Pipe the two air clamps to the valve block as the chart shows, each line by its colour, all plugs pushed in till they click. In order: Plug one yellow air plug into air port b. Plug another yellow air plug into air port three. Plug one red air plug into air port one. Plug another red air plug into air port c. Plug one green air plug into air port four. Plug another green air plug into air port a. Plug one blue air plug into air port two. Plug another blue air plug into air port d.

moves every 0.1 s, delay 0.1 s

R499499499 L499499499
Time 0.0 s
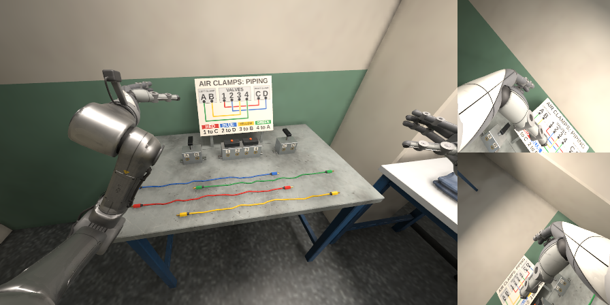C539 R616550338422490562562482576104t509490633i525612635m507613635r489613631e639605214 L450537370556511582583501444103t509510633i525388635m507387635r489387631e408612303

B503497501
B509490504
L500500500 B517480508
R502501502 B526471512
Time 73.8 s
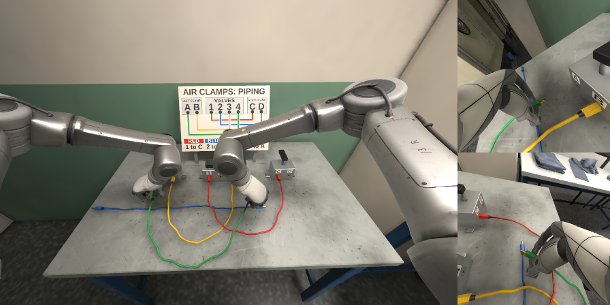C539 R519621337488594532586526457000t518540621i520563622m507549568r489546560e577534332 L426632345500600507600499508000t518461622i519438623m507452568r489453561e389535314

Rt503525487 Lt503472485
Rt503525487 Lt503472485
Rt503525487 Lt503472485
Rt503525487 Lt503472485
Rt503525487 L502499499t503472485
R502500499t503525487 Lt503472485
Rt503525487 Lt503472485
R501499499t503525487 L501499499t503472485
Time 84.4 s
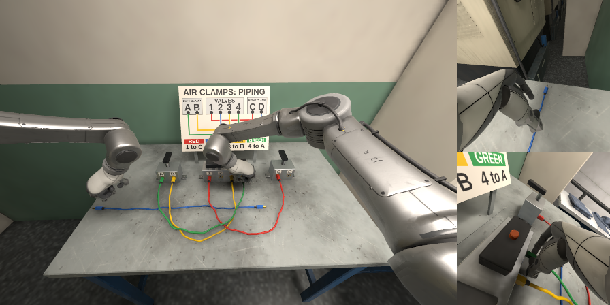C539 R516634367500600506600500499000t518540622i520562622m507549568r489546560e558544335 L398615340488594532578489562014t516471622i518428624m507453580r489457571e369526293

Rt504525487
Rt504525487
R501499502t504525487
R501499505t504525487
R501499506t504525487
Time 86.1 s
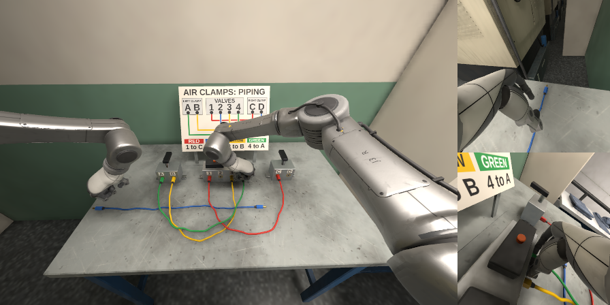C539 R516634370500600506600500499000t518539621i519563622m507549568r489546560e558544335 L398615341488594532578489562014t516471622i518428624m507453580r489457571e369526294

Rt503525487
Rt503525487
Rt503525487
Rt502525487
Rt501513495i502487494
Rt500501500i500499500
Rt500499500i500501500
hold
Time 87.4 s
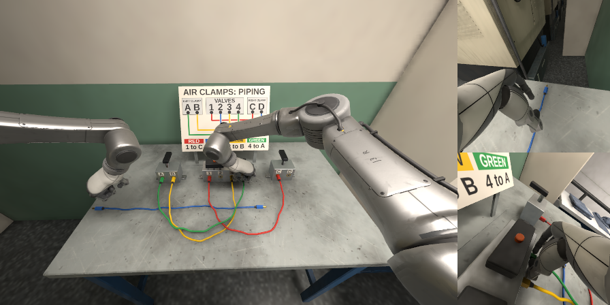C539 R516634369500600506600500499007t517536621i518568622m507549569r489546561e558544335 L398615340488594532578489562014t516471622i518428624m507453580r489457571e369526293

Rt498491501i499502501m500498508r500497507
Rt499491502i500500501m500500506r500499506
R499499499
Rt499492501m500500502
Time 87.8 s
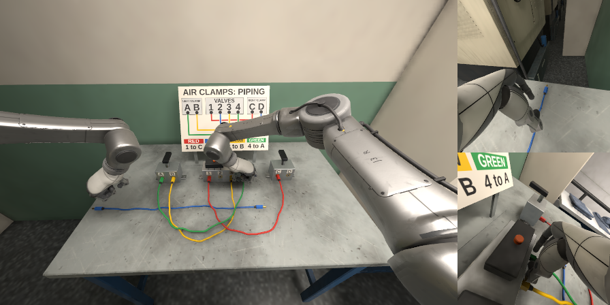C539 R516634369500600506600500499013t516531622i518572624m507547578r489543570e558544335 L398615340488594532578489562014t516471622i518428624m507453580r489457571e368526293

R499498499
R499497499r500500501
R499494499 L500500499500499500500
R501488498501502500500 L499500498500497499500
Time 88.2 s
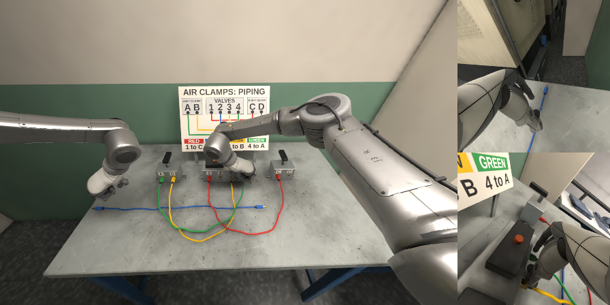C539 R516633369500600506600501499019t515524622i518572624m507547580r489543571e558543335 L398615340488594532578489562014t516471622i518428624m507453580r489457571e369526293

R502481496501503501500t501504500 L498501497501494499500
R503477494502506501500t501506500 L496501496501492498500
R504475491503509502500 L494502496501491497500
R505478488504512503500 L493503496501490497500
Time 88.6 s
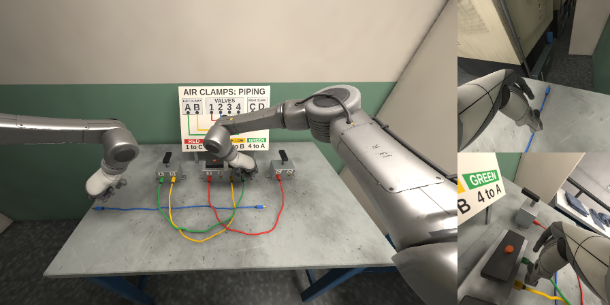C539 R516625368499600509600502492015t516528622i518572624m507547580r489543571e560539334 L396616339487594532571486569014t516471622i518428624m507453580r489457571e368527292

R506481486504516504500 L493503496502489498500
R506485486504517505500 L494502496502490498500e498499497
R506489485504517505500 L495501496501490497500e498500497
R506491484503518505500 L494500497501490497500
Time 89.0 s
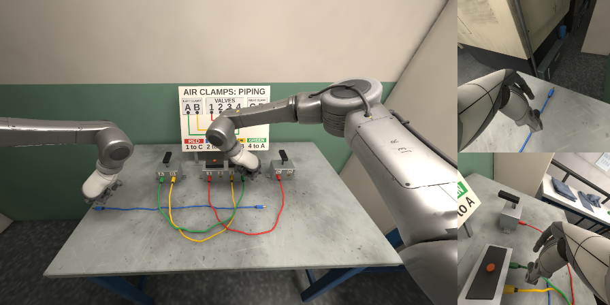C539 R518618362495598517595510470014t516529622i518572624m507547580r489543571e567534334 L393617338486594532559482579014t516471622i518428624m507453580r489457571e366527290

R505493485503518505500 L494500497501491497500
R505495485503517506500 L494501496501491498500
R506496484502518506500 L494501496502491498500
R506497484501518506500e516501497 L495500497502492498500
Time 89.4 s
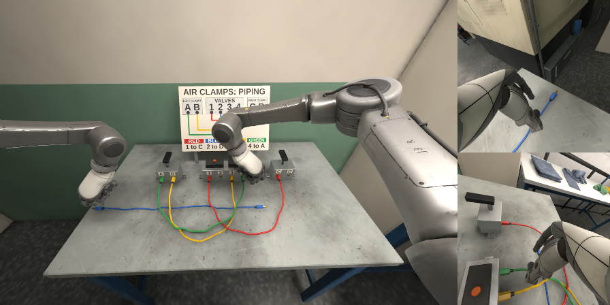C539 R520615356493597524582519447014t516529622i518572624m507547580r489543571e575534333 L390618337485594531546479586014t516471622i518428624m507453580r489457571e364528287

R506498485501517506500 L495500497501492498500
R506499485501517506500 L495501496501492498500
R505501485501518506500 L495501496501492498500
R506503484501518506500 L495502497501492498500
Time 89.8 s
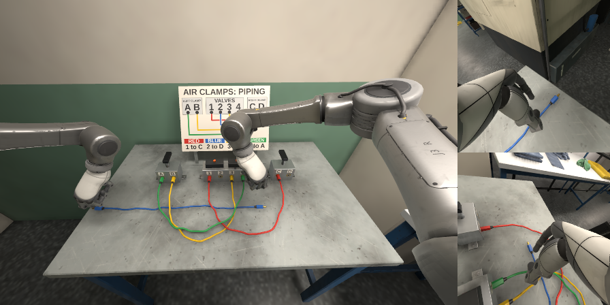C539 R522614350491595528563527427014t516529622i518572624m507547580r489543571e583534331 L387619336484594531534476591014t516471622i518428624m507453580r489457571e362529284

R506504484500517507500 L495502497502492498500
R506505485500517507500 L496503497502492498500
R506506485500517506500 L496504497501492498500
R505508485499518506500 L495506496501492498500
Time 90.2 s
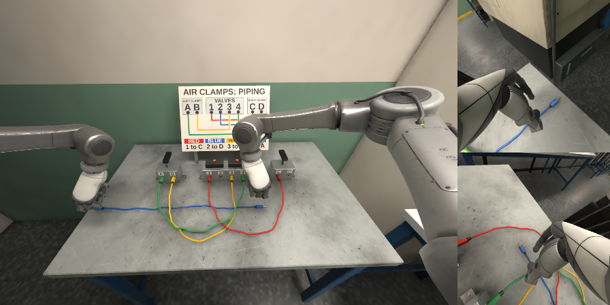C539 R524616344490594532539533414014t516529622i518572624m507547580r489543571e592537329 L385620335483594531521473594014t516471622i518428624m507453580r489457571e360530282

R505510485499518506500 L495507496502492498500
R505511486499516506500 L496507497502492499500
R505511487499514505500 L497506497501493499500
R504509489499511504500 L498505498501495499500
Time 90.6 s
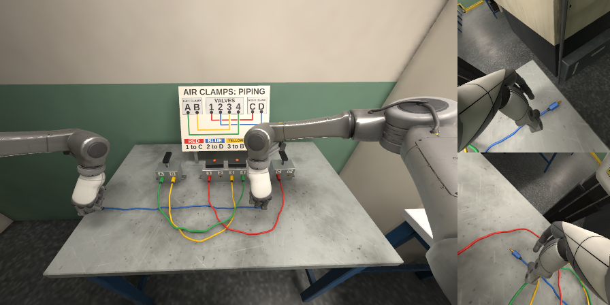C539 R526621338491594533513534407014t516529622i518572624m507547580r489543571e600541325 L382624334481593530509471595014t516471622i518428624m507453580r489457571e359532280

R503506493499507503500 L498504498501497500500
R502504496499504502500 L499502498
hold
L501499499
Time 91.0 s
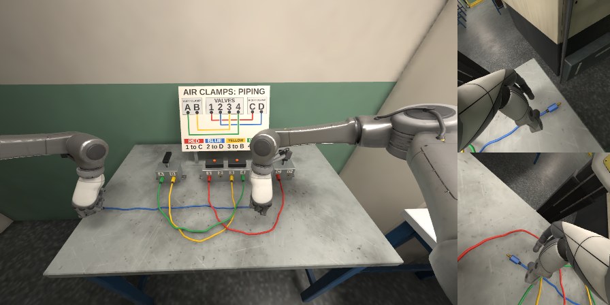C539 R527624336491594533502533406014t516529622i518572624m507547580r489543571e604544324 L381626334480593530505470595014t516471622i518428624m507453580r489457571e358533280

hold
L501499499
R501500499499500500500 L500499500499499499500
R502501500497500500500 L499500501498499498500
R503503503495500499500 L497502502495500497500
R503506505492501498500 L494503504492500495500
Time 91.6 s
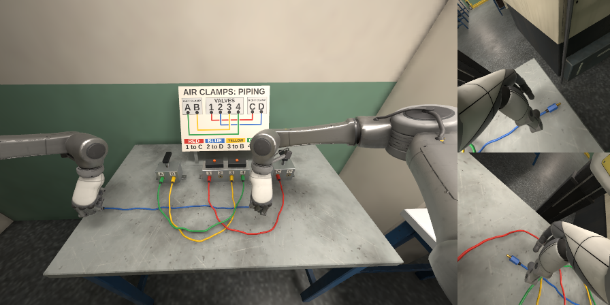C539 R527624336491595531502531405014t516529622i518572624m507547580r489543571e604545324 L381626334482594529504471596014t516471622i518428624m507453580r489457571e358533280

R503509506490501497500 L492505506491499493500
R504510506489501497500 L491508506490499493500
R504511506489501497500 L491509505490499494500
R504513505490501498500 L493511505491499495500
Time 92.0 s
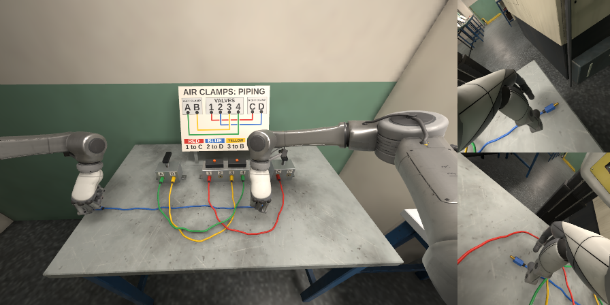C539 R528628338495598517502517401014t516529622i518572624m507547580r489543571e601549325 L377629336491598515501485599014t516471622i518428624m507453580r489457571e360537284

R504516504492500498500 L494513504493499495500
R504518504493500498500 L495515503494500496500
R502518502495500498500 L496516502496500497500
R501517501498501499500 L498516501498500499500
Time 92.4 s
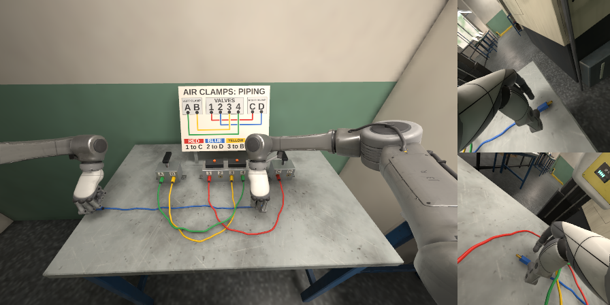C539 R530635340499600503501503400014t516529622i518572624m507547580r489543571e596556327 L375635338499600503499497600014t516471622i518428624m507453580r489457571e363544290

R501515500499500500500 L499514500499500500500
R502511499500500500500 L501511499e506507508
R502508499 L501507498
R501506499 L501505499
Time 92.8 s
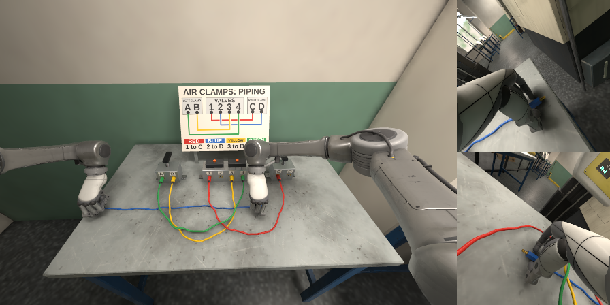C539 R530642340500600500501500400014t516529622i518572623m507547580r489543571e594561328 L374642338500600499499501600013t516471622i518428623m507453580r489457571e365549293

R501506500 L501506500
R501506500 Lt500496500i500502500m500500499
Lt501492499i501506499m500500497r500500497
Lt501488497i502511497m500500496
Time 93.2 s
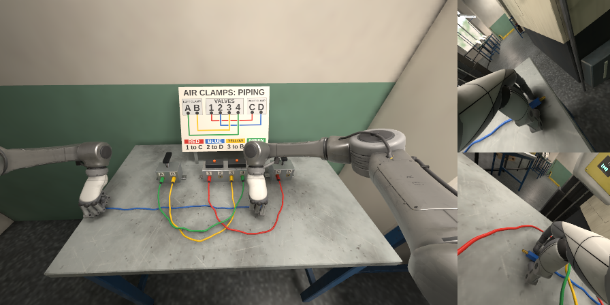C538 R530642341500600500501500400014t516529622i518571622m507547580r489543571e593562329 L374643339500600500499500600013t516470621i518429622m507453579r489457571e365549295

Rt500504500i500497500m500500499r500500499 Lt500490498r500500497
Rt501512497i502489497m500500497r500500497 Lt501486496i502513495m500500497r500500497
Rt502521493i504480492m500500496 Lt502477492i504520490m500500497r500500497
Rt503526490i505477488r500500497 Lt502478492m500500497r500499497
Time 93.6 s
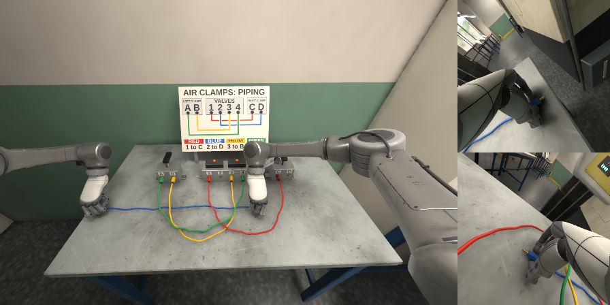C538 R530643341500600500501500400008t517533621i519567621m507547578r489543570e593562328 L374643339500600500499500600002t518463619i519436620m507453575r489457567e365549295

Rt502523492i503480490m500500497r500500497 Lt502477492i504521490m500500497r500499497
R501501499t502523492i504480490m500500497r500500497 L500501498t502477492m500500497r500499497
R501498499t502523492i504480490m500500497r500501497 L500498499t502477491m500500497
R501493499500499500500t502523491m500500497r500501497 L501493499t502477490m500499498r500499498
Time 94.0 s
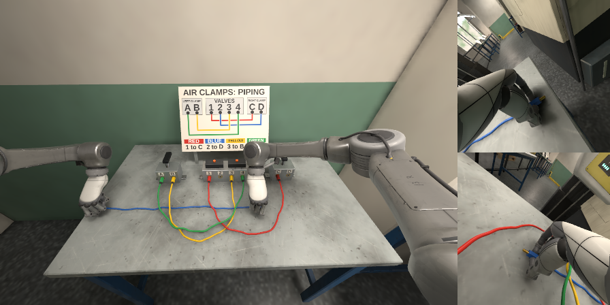C539 R530643341500600500501500400001t518538620i519563620m507547574r489543566e593562328 L374643339500600500499500600000t518462620i519437620m507453571r489456563e365549294

R502487499t502525489i504478488m500500497r500501497 L503487498501501500500t502477490i504521488m500499498
R503481499502498500500t502523490i504479488m500500497r500501497 L508481498502502500500t502477490i504521488m500498499r500498499
R506476499503495501500t502523489i504478487m500501498 L513476498503503501500t502477489i504522487
R508475499504492501500t502524489m500501498r500501498 L519474497504505502500t502476489
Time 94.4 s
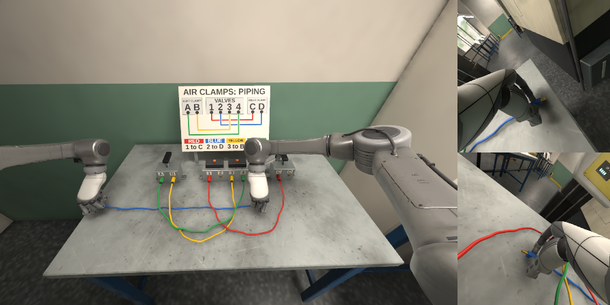C539 R530638340500600501503501400000t518539621i520562622m507547570r489545562e595558327 L375638338500600502500498600000t518461621i519437621m507452568r489454561e364545291

R510476500506490500500t502525488i504477486m500501499r500501499 L524475497505506502500t503475488i505523486
R512478501507488500500t502525488m500501499r500501499e504476499 L530477497506508502500t502475488e501494501
R513479501507486500500t502525488e504477498 L535479497506509503500t503475488e505485504
R515482501507485499500t503525488 L538482497506510503500t502475488
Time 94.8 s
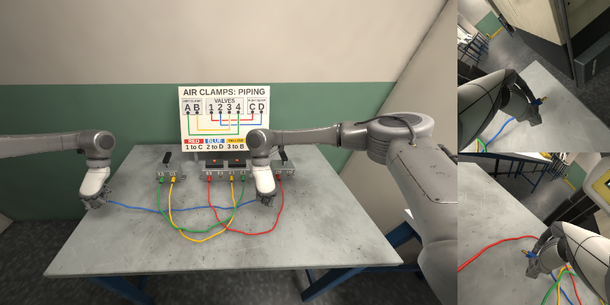C539 R534628341498599510518510402000t518539621i519562622m507548568r489546560e598549327 L385628338497599510510491599000t518461621i519438622m507451568r489453561e363539289

R516485501507484498500t503525488 L540484497506511503500t502475488
R516488502507483497500t503525488 L540487497506511502500t502475488
R515490502507483496500t503525488 L540489497505511502500t502475487
R516491502506484495500t503525488 L541491497504511502500t502475487
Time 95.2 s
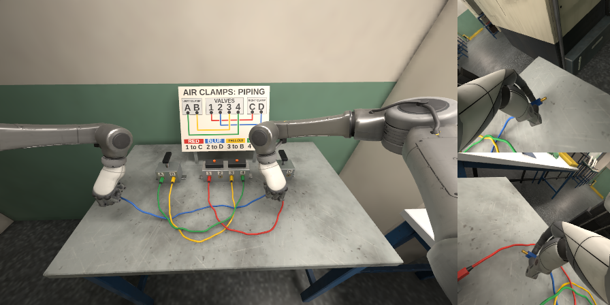C539 R540621343497598520541520411000t518539621i519562622m507549568r489546560e601540325 L401621337495598520527482595000t518461621i519438622m507451568r489453561e366533292

R516493502504483495500t503525487 L542493497503511502500t502475488
R517495502503483495500t502525487 L543494497502511501500t502475488e524496525
R517497502503483495500t502525487 L543496498502512501500t502475488e525497525
R517499502502483494500t502525488 L542497498502512500500t502475487
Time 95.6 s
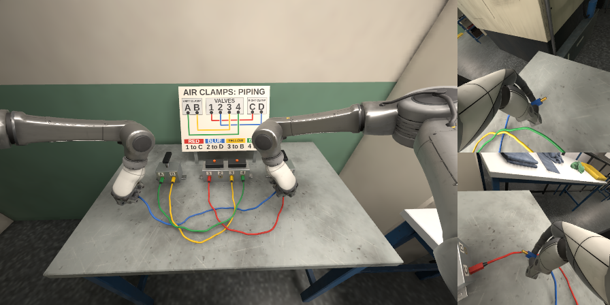C539 R547618345497596526564522426000t518539621i519562622m507549568r489546560e603535323 L420618337496596526543478588000t518461621i519438622m507451568r489453561e374531301

R516500502500483494500t502525488 L541499497501511500500t502475487
R515501502499483494500t502525487 L540500497501511500500t502475487
R516503501498483494500t502525487 L541502498501512500500t502475488
R516504500497483494500t502525487 L540502498501511500500t502475488
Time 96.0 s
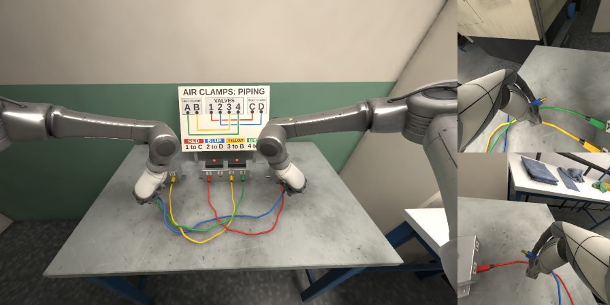C539 R554618346498596527583517446000t518539621i519562622m507549568r489546560e604532322 L438617336500596529558477578000t518461621i519438622m507451568r489453561e385531311

R516505501496483495500t502525487 L539502497501511500500t502475487
R516507501495483495500t502525487 L538503497501511499500t502475487i505523485
R515508501494483496500t502525487 L537503498502511499500t502475487e534502517
R514509501493484496500t502525487 L536503498502510499500t502475488
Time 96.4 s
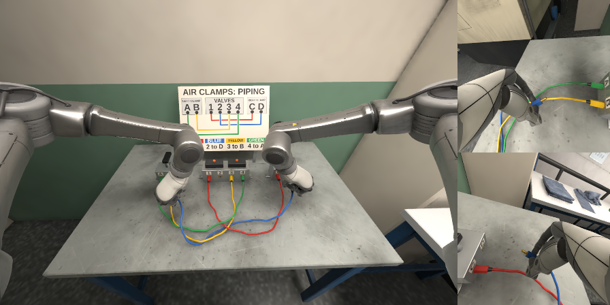C539 R561621347499598520595507469000t518539621i519562622m507549568r489546560e606531321 L455619336505595530571476566000t518461621i519438622m507451568r489453561e399533320

R514511502494485497500t502525488 L535503498502510500500t502475488
R511514504495487498500t502525488 L531502498502509500500t502475487
R509515505495490498500t502525487 L527501498502508500500t502475487
R505513505497493499500t502525487i505477485 L519500498501506499500t502475487
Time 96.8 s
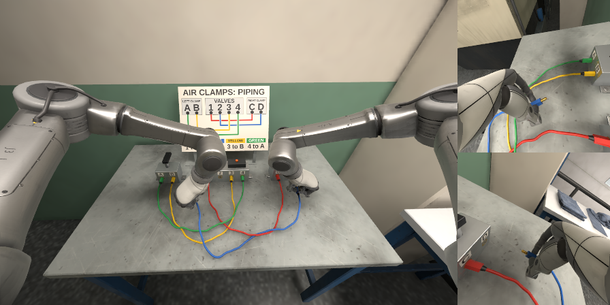C539 R567627348500599510600501491000t518539622i519562622m507549568r489546560e608533320 L470621336509595531580474554000t518461621i519438622m507451568r489453561e413534327

R502510505499496500500t502525487 L511500498501503499500t502475488
R500506503t502525487 L505499498501501500500t502475488
R499502500t502525487 Lt502475488
Rt502525487 Lt502475487
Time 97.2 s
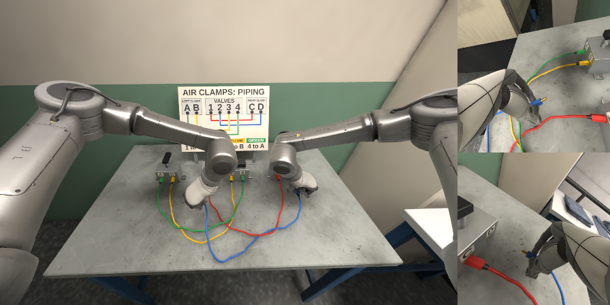C539 R569632350500600507600500498000t518539621i519562622m507549568r489546560e608535320 L477621335511594532583474549000t518461621i519438622m507451568r489453561e419535328

Rt502525487 Lt502475487
Rt502525487 Lt502475487
Rt502525487 Lt502475488
Rt502525487 Lt502475488
Rt502525487 Lt502475488
Rt502525487 Lt502475487
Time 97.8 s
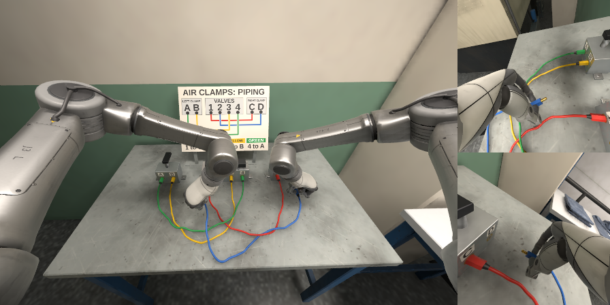C539 R569632350500600507600500498000t518539621i519562622m507549568r489546560e608535320 L477621335511594532583474549000t518461621i519438622m507451568r489453561e419535328

R498498499t502525487 L499500499t502475487
Rt502525487 L498500499t502475487
Rt502525487 Lt502475488
Rt502525487 Lt502475488
Rt502525487 Lt502475488
Rt502525487 Lt502475487
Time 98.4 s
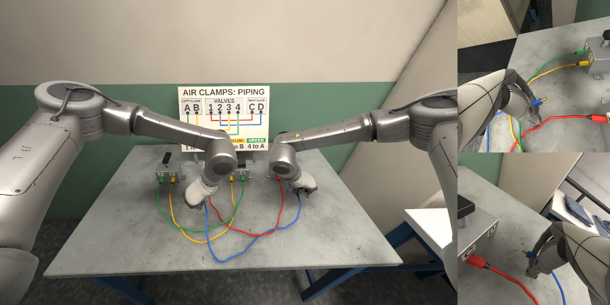C539 R568632350500600507600500498000t518539621i519562622m507549568r489546560e607535320 L476621335511594532583474549000t518461621i519438622m507451568r489453561e419535328

Rt502525487 Lt502475487
R499500500t502525487 Lt502475487
R499501504t502525487 Lt502475488
R499502509499499500500t502525487 Lt502475488
R499503515t502525487e492503505 Lt502475488
R499505519500498499500t502525487e488502507 Lt502475487
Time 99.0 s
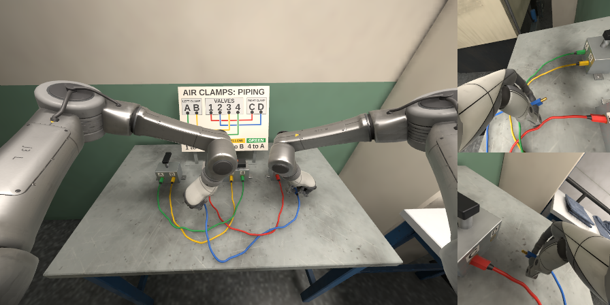C539 R568633352500600506600500498000t518539621i519562622m507549568r489546560e607536321 L476621335511594532583474549000t518461621i519438622m507451568r489453561e419535328

R499503520t502525487e490504506 Lt502475487
R499501519500499500500t502525487 Lt502475487
R499500517t502525487 Lt502475488
R499499515t502525487 Lt502475488
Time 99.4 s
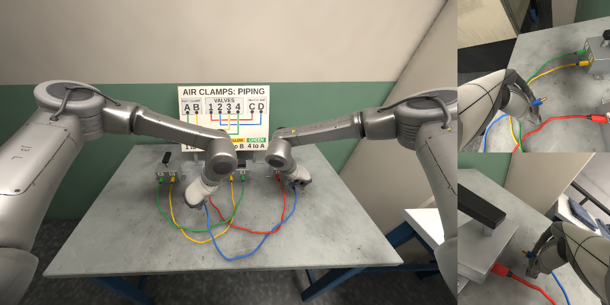C539 R568634361500600505600500500000t518539621i519562622m507549568r489546560e603537323 L477621335511594532583474549000t518461621i519438622m507451568r489453561e419535328

R499499512t502525487 Lt502475488
R498499510t502525487 Lt502475487
R499499509t502525487 Lt502475487
R499499507t502525488 Lt502475488
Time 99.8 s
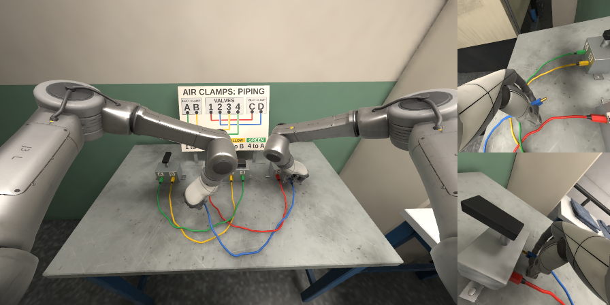C539 R568634367500600505600500501000t518539621i519562622m507549568r489546560e601538324 L476621335511594532583474549000t518461621i519438622m507451568r489453561e419535328

R499498504t502525488 Lt502475488
R500498502t502525487 Lt502475488
Rt502525487 Lt502475487
Rt502525487 Lt502475487
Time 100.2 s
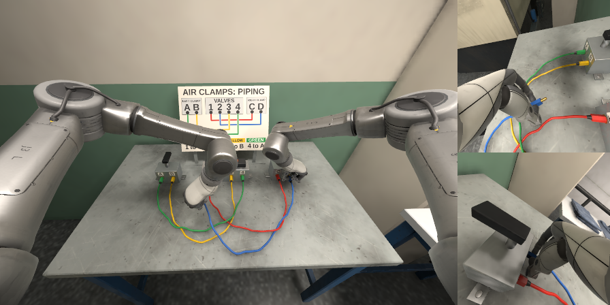C539 R568634370500600505600500501000t518539622i519562622m507549568r489546560e600538325 L476621335511594532583474549000t518461621i519438622m507451568r489453561e419535328

R499499501t502525487 Lt502475488
Rt502525487 Lt502475488
Rt502525487 Lt502475488
Rt502525487 Lt502475488
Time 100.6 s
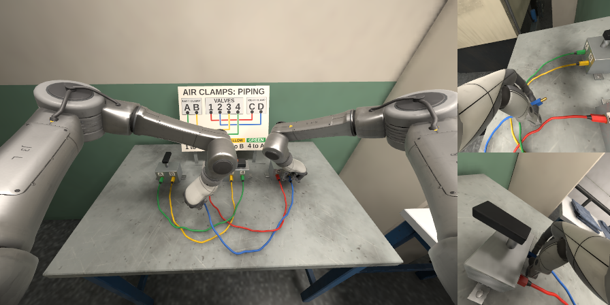C539 R568634370500600505600500501000t518539621i519562622m507549568r489546560e600538325 L476621336511594532583474549000t518461621i519438622m507451568r489453561e419535328

Rt501525487 Lt502475488
Rt501525487 Lt502475488
R500499502t501525487 Lt502475488
R500499504t501525487 Lt502475488
R499499506t501525487 Lt502475488
R499498506t501525487 Lt502475487
R500498507t501525487 Lt502475487
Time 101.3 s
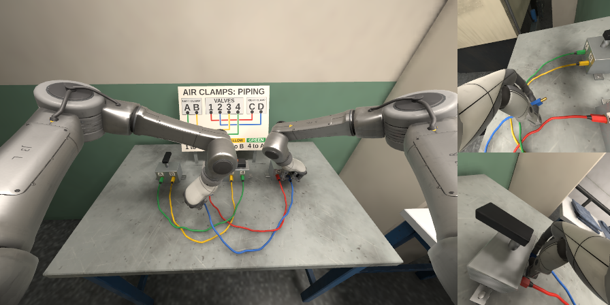C539 R568635371500600505600500501000t518539621i519562622m507549568r489546560e599538325 L476621336511594532583474549000t518461621i519438622m507451568r489453561e419535328

R500499508t501525487 Lt502475488
R499499508t501525487 Lt502475488
R499499506t501525487 Lt502475488
Rt503525488i505477486 Lt502475488
